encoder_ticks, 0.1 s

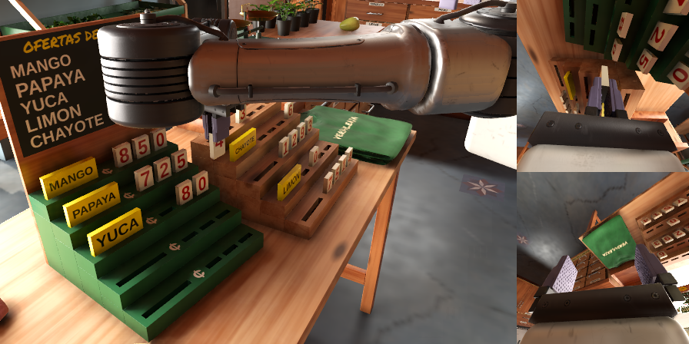R joints 122 63 -96 129 -64 98 -113, 359 -269 428, 0 0 -100, 0 100 0, 94. L joints 91 63 -98 113 88 -83 -25, 470 330 227, 0 0 -100, 96 27 0, 9. Torso joints 462. Camera -179 747 573, 68 -54 -49, -62 -78 1
3435,2765,956,3518,1315,3165,766,94,3084,2770,932,3329,3048,1103,1761,9,462

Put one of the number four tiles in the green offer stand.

3434,2765,956,3519,1313,3164,766,94,3082,2830,933,3301,3049,1100,1662,0,463
